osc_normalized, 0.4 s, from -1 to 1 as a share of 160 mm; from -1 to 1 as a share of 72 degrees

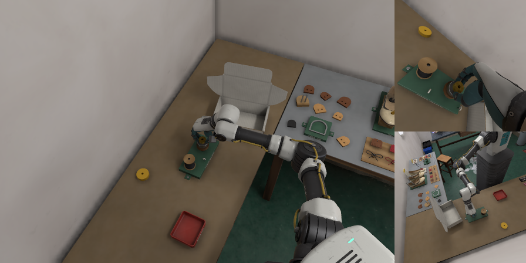R 464 -593 890, 0 0 -100, 99 -14 0, 24, tips 15 27 124, 24 67 125, 6 66 125, -10 41 57, -22 41 52. Base. Camera 204 145 2051, 21 -54 -82, -95 -30 -4

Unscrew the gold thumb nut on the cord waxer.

[0.002, 0.002, 0.005, -0.001, 0.000, 0.403, 0.81, -0.009, -0.012, 0.002, 0.000, 0.000, 0.000, 0.001, -0.010, -0.003, 0.002, 0.015, -0.010, -0.003, 0.007, -0.009, 0.000, 0.000, 0.000]
